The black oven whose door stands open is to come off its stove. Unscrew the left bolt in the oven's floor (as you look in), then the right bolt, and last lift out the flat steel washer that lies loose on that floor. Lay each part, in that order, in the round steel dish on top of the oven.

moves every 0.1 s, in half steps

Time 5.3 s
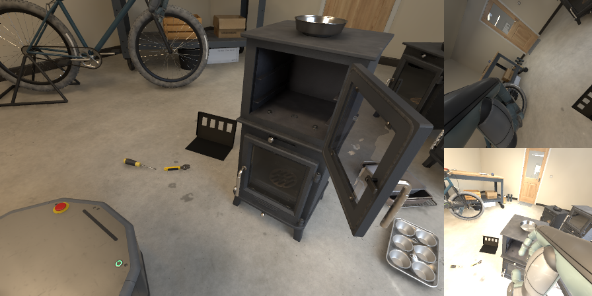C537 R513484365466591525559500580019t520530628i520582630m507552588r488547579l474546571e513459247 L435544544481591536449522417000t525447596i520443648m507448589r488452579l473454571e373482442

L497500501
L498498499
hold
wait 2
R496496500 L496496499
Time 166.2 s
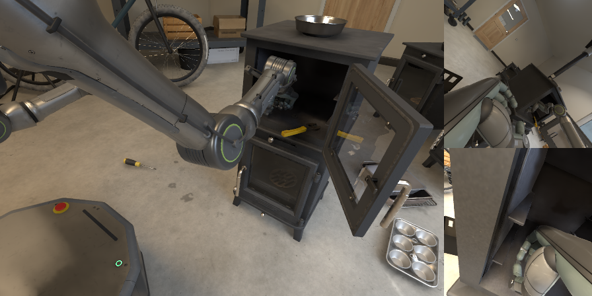C537 R548604448488597520561491579002t522540627i522568629m508552587r488549579l475548570e496564344 L446579452580500440440499420019t520470628i520418630m507449588r488452578l474453571e335590397

hold
Ri501491496
Rt497509496i502491496
Rt497510496
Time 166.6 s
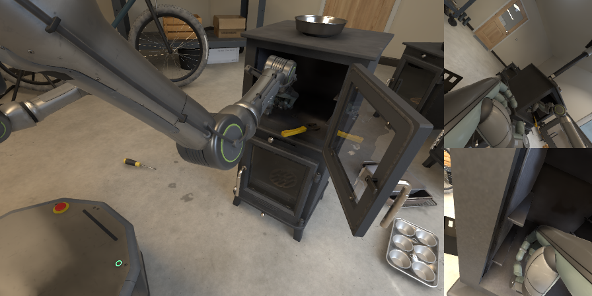C537 R548603448488597520561491579001t520541628i524567631m508552587r488549579l475548570e496564344 L446579452580500440440499420019t520470628i520418630m507449588r488452578l474453571e335590397

Rt496510496i503490495
Rt497511496
Ri501491495
Ri500492496
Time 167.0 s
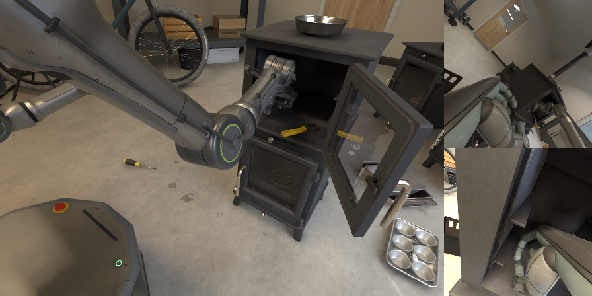C537 R547603448488597520561491579000t516542628i528563629m508552587r488549579l475548570e496564344 L446579452580500440440499420019t520470628i520418630m507449588r488452578l474453571e335590397

Rt494502500i503500500
Rt493499500i505506501
Rt493498500
Rt499496500i501506501
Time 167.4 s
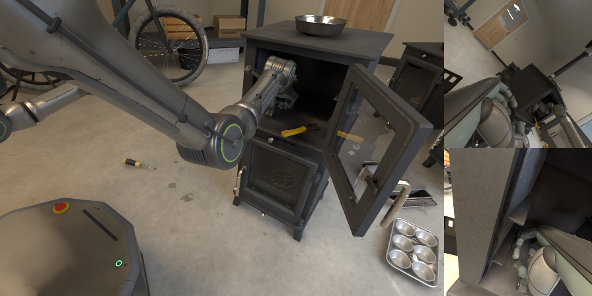C537 R548604448488597520561492579000t509542627i533567630m508552587r488549579l475548570e496564344 L446579452580500440440499420019t520470628i520418630m507449588r488452578l474453571e335590397

Rt506495500i495505500
Rt510495500i490505500
Rt510497500i490503500
Rt506501500i494499500
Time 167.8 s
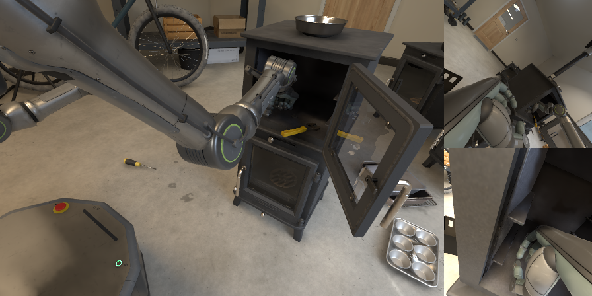C537 R548604448488597520561492579008t520537627i522572630m508552587r488549579l475548570e496564344 L446579452580500440440499420019t520470628i520418630m507449588r488452578l474453571e335590397

Rt503506499i499493498
Rt502510497i502489497
Rt499509497i502490496
hold
Rt498509497
Rt498509497i502491496
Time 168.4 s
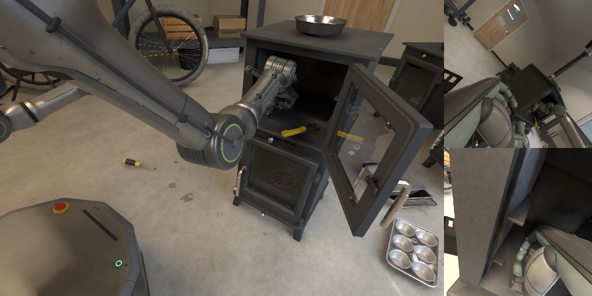C537 R548604448488597520561491579002t521540628i522568630m508552587r488549579l475548570e496564344 L446579452580500440440499420019t520470628i520418630m507449588r488452578l474453571e335590397

Rt497510496i503491496
Rt497510496
Rt497511496i502491495
Rt497511497i501491496
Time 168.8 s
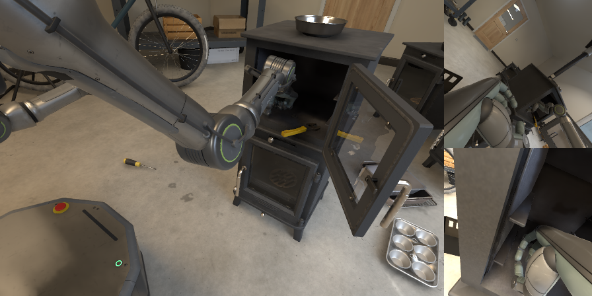C537 R547603448488597520561491579000t518541628i526565630m508552587r488549579l475548570e496564344 L446579452580500440440499420019t520470628i520418630m507449588r488452578l474453571e335590397

hold
Rt495502500i503499500
Rt494500500i504504501
Rt494498500i505506501
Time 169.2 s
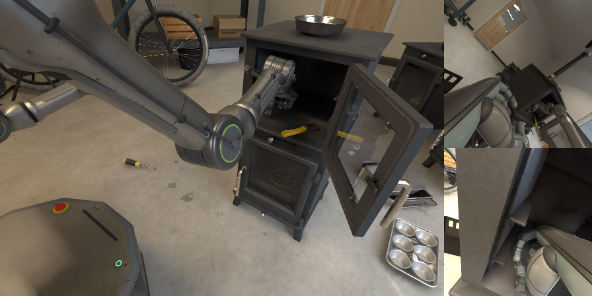C537 R548604448488597520561491579000t512543628i530563629m508552587r488549579l475548570e496564344 L446579452580500440440499420019t520470628i520418630m507449588r488452578l474453571e335590397

Rt497497499i502505500
Rt503495500i497505500
Rt509495500i492505500
Rt512496500i490504500
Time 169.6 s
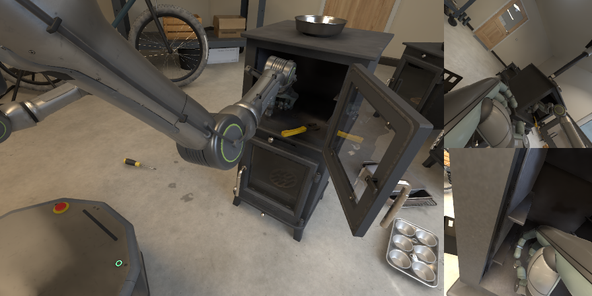C537 R548604448488597519561492579005t514538628i529570630m508552587r488549579l475548570e496564344 L446579452580500440440499420019t520470628i520418630m507449588r488452578l474453571e335590397

Rt509499500i493501500
Rt504504499i497496499
Rt501509498i500491498
Rt500511497i501489497
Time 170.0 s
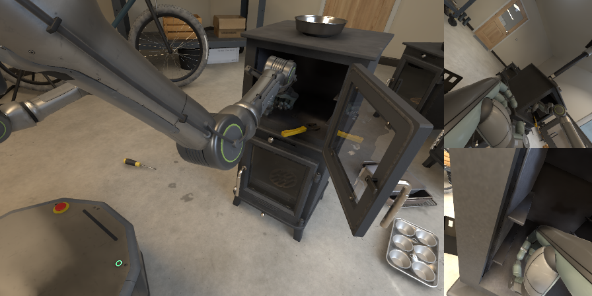C537 R548604448488597520561492579003t522540627i522568629m508552587r488549579l475548570e496564344 L446579452580500440440499420019t520470628i520418630m507449588r488452578l474453571e335590397

Rt498508498
Rt498509497i502491496
Rt497509496
Ri503491495
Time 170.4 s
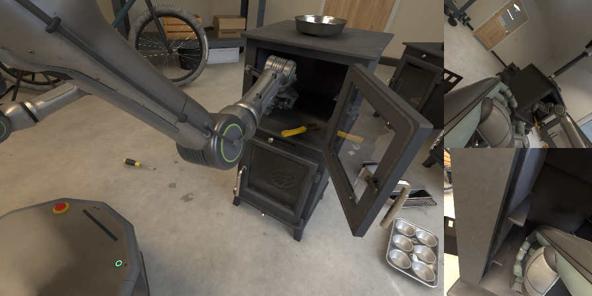C537 R548603448488597520561491579002t520540628i522568630m508552587r488549579l475548570e496564344 L446579452580500440440499420019t520470628i520418630m507449588r488452578l474453571e335590397

Rt497510496i503491495
Rt497511496i503490495
Rt497511496
Ri501491496
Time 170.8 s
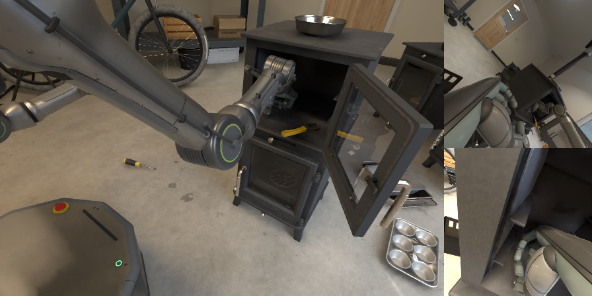C537 R547603448488597520561491579000t517542628i528564630m508552587r488549579l475548570e496564344 L446579452580500440440499420019t520470628i520418630m507449588r488452578l474453571e335590397

Rt498511496
Rt494501500i503501500
Rt493498500i504506501
Ri504507501
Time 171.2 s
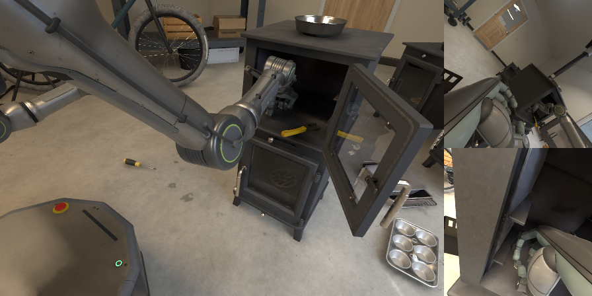C537 R548604448488597520561491579000t510542627i532565630m508552587r488549579l475548570e496564344 L446579452580500440440499420019t520470628i520418630m507449588r488452578l474453571e335590397

Rt501496500i500506500
Rt507495500i494506500
Rt511495500i490505500
Rt510498500i491502500
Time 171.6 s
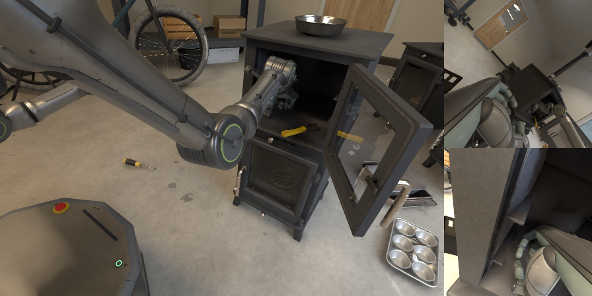C537 R548604448488597519561492579008t518537627i524572630m508552587r488549579l475548570e496564344 L446579452580500440440499420019t520470628i520418630m507449588r488452578l474453571e335590397

Rt506502500i496497500
Rt502507498i499492498
Rt501510497i501489497
Rt498509498i501491497
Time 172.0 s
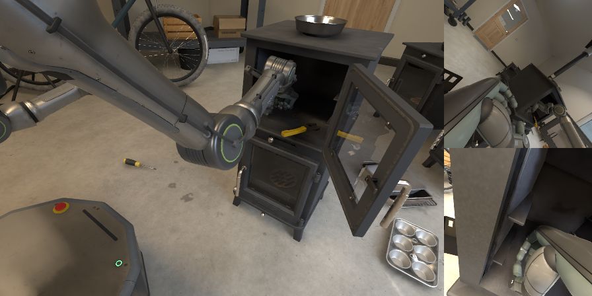C537 R548604448488597520561491579002t522540627i522568630m508552587r488549579l475548570e496564344 L446579452580500440440499420019t520470628i520418630m507449588r488452578l474453571e335590397

hold
Rt498509497i502491496
Rt498509496i503491495
Rt497510496
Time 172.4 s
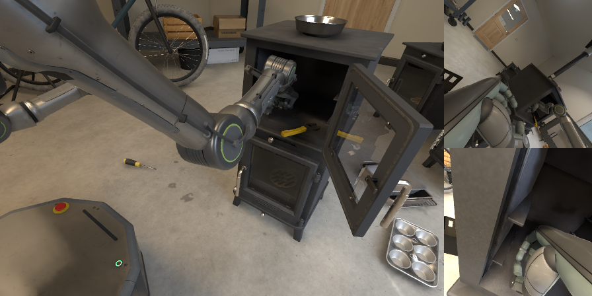C537 R548603448488597520561491579001t520541628i524567630m508552587r488549579l475548570e496564344 L446579452580500440440499420019t520470628i520418630m507449588r488452578l474453571e335590397

Rt496510496i503490495
Rt497511496
Rt497511496i501491496
Rt498511496
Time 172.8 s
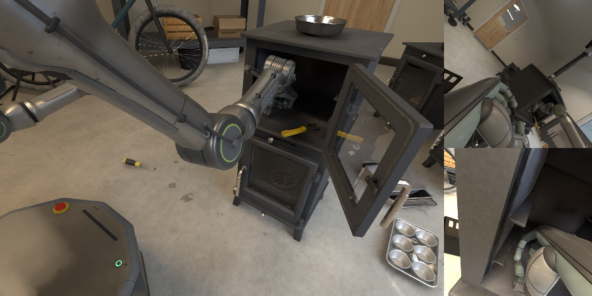C537 R547603448488597520561491579000t515542628i528564630m508552587r488549579l475548570e496564344 L446579452580500440440499420019t520470628i520418630m507449588r488452578l474453571e335590397

Rt495502500i503500500
Rt494500500i504503500
Rt494498499i504504500
Rt498496500i501505500
